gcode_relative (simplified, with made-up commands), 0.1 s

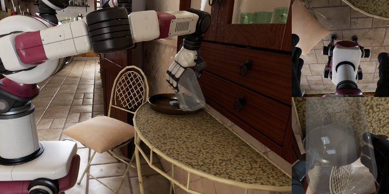R 732 -119 918, -3 30 -95, -93 -36 -9, 72, tips 0 -46 145, 23 44 147, 0 43 147, -23 43 147. L 504 87 1035, 0 0 -100, 0 -100 0, 126, tips 0 76 145, 23 -74 147, 0 -74 147, -23 -74 147. Camera 529 -931 1121, 7 95 -30, 100 -7 2

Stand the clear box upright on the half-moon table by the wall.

T1 G91 G1 X2.9 Y-15.5 Z-6.4 A-4.0 B-1.5 C0.5 S57.2
